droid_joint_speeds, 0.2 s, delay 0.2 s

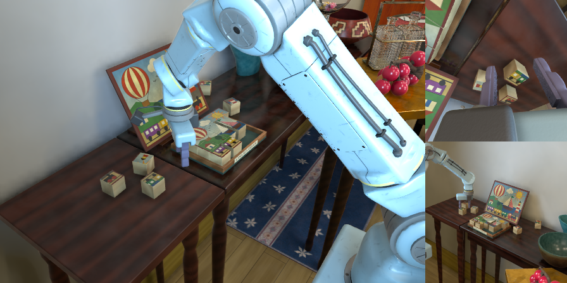R joints -24 39 -37 103 16 57 84, 566 -17 93, -1 0 -100, -78 62 1, 48. Torso joints 540. Base. Camera 104 513 595, 47 -68 -57, -82 -58 1

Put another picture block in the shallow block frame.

[-0.33, 0.32, -0.38, -0.12, 0.37, 0.24, 1.32, 0.33, 0.000, 0.000, 0.000, 0.00]
